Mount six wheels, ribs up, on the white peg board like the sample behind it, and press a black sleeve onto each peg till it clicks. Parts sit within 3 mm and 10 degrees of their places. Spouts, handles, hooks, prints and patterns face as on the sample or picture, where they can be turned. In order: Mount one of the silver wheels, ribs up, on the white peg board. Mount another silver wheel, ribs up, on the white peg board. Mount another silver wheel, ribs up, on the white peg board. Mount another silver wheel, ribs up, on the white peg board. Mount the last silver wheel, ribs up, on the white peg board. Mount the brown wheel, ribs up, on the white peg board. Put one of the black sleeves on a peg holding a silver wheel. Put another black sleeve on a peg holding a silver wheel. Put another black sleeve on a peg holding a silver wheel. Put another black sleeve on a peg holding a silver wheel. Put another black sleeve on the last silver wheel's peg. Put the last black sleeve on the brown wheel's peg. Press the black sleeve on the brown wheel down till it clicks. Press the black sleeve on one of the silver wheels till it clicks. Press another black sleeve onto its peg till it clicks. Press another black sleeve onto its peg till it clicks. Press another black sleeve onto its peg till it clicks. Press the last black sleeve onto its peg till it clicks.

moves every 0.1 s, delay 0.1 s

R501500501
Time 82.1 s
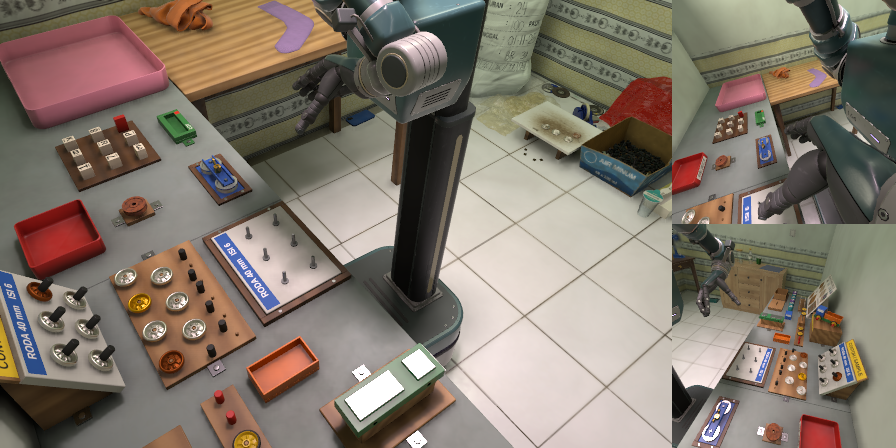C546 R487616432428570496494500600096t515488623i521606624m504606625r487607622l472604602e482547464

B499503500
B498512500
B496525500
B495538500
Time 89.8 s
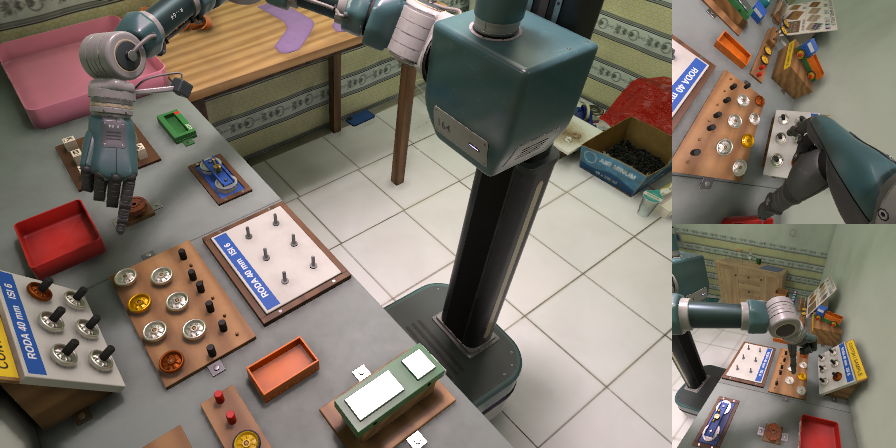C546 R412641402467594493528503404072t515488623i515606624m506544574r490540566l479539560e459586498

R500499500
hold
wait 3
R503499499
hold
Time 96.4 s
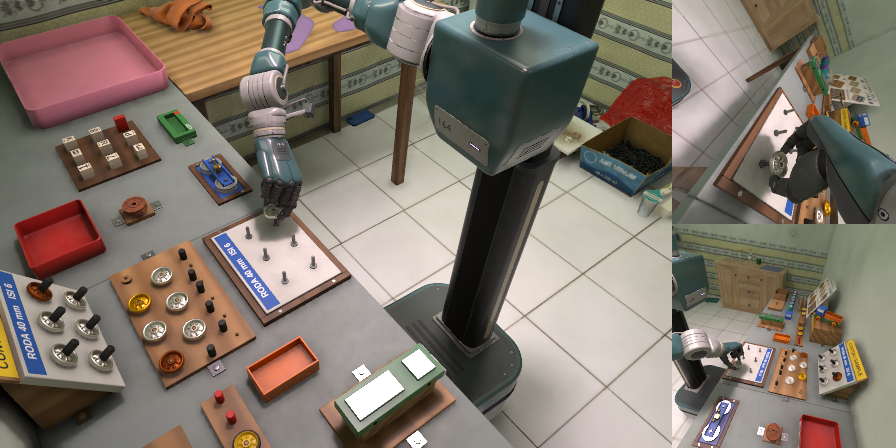C546 R470676434470592476559498419021t514521624i515569625m506545563r490543556l478542551e480607540

R502505499
R502504500
hold
R501500499
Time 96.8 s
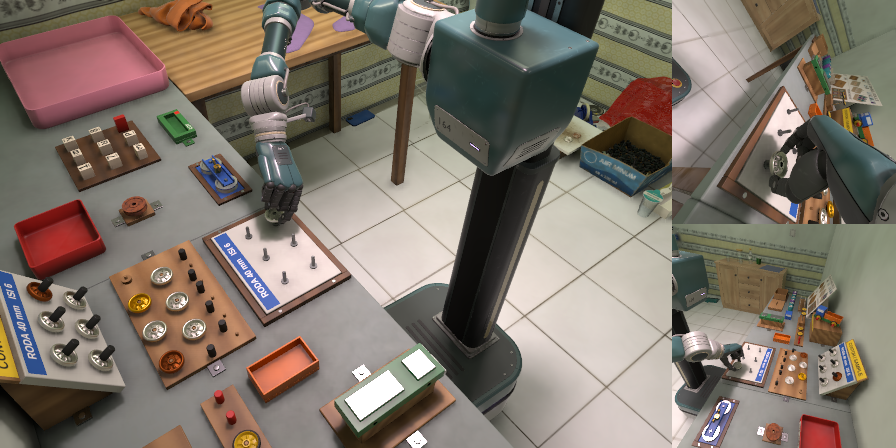C546 R470678433470592476559498419021t514521624i515569625m506545563r490543556l478542551e479607539

R501500499
hold
hold
hold
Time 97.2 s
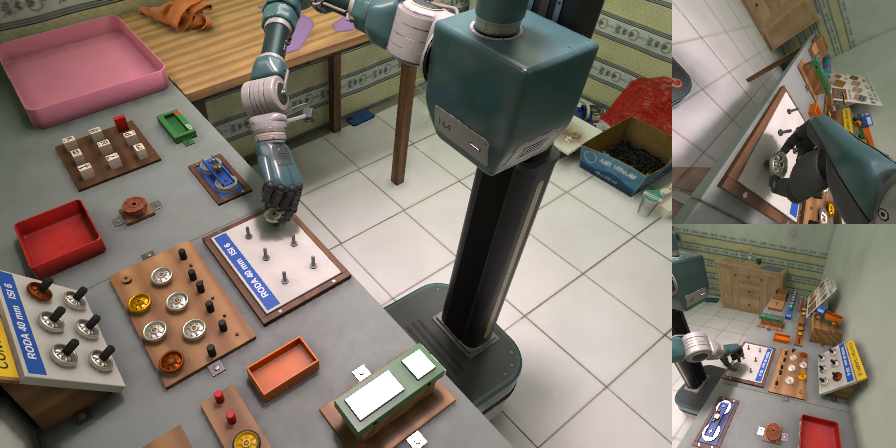C546 R470678433470592476559498419021t514521624i515569625m506545563r490543556l478542551e479607539

R502505499
R502510500e499505500
R501511500e499506500
R501508500e500505501
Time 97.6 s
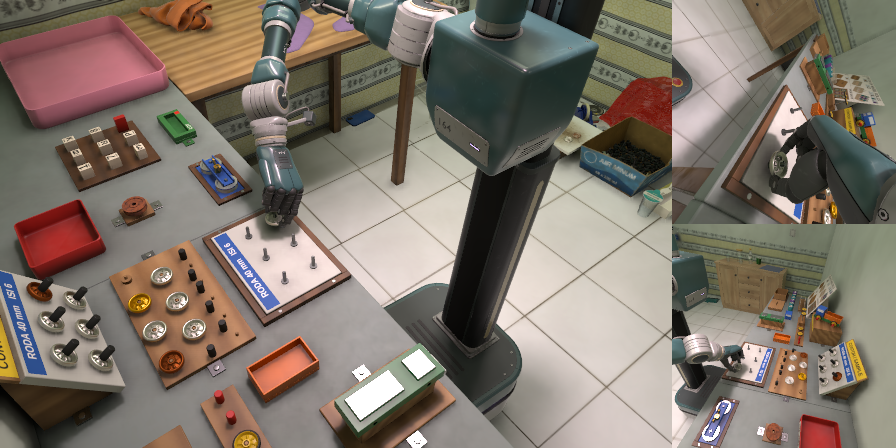C546 R470681433470592476559498419021t514521624i515569625m506545563r490543556l478542551e479608539

Re500502501
hold
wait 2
Rt501509498i502491498
R502499499t499500500i500499500
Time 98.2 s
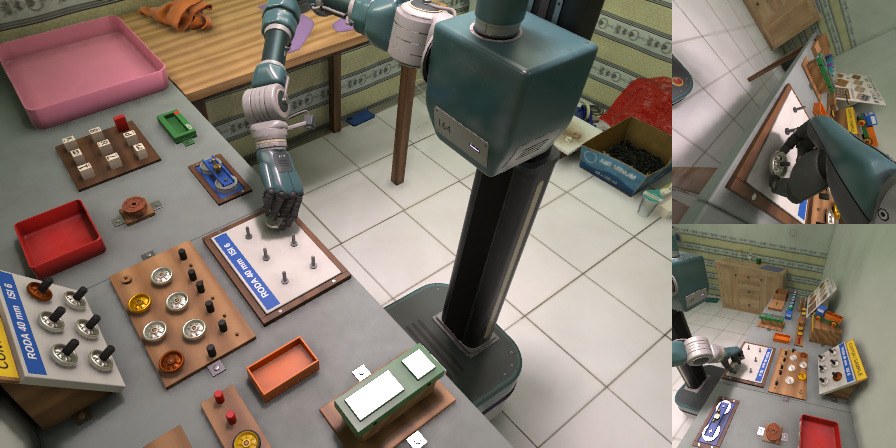C546 R470682433470592476559498419021t514521624i515569625m506545563r490543556l478542551e479609538

Rt500499500i500501500
Rt500499500i499502500
Rt500499500i500502500
R501499500t500498500i500503500
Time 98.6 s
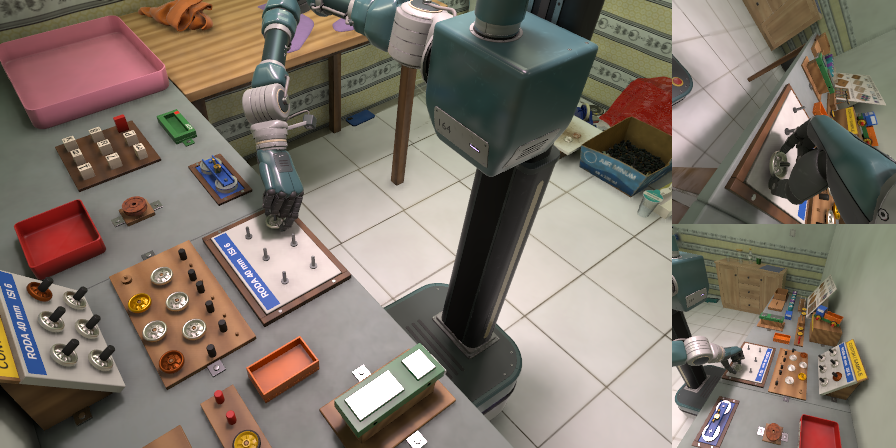C546 R470682433470592476559498419024t514518624i514570625m506545563r490543556l478542551e478609538

R501496500t500492500i500509500m500499504r500498504l501498502
R501492499t501489500i500513500m500499506l500499503
R502486499t501492500m500500506r500498507l500498506
R500480498t501497500i501506500m500500506
